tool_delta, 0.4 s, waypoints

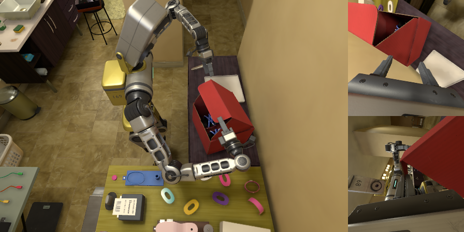R 170 749 437, -29 -1 96, 29 95 9, 1. L 151 769 752, 27 82 -50, -21 55 81, 69. Base. Camera 1113, -5 85 53, 100 5 0

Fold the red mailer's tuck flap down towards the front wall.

R475537500500500452499 L486494518523510495500 B500500500
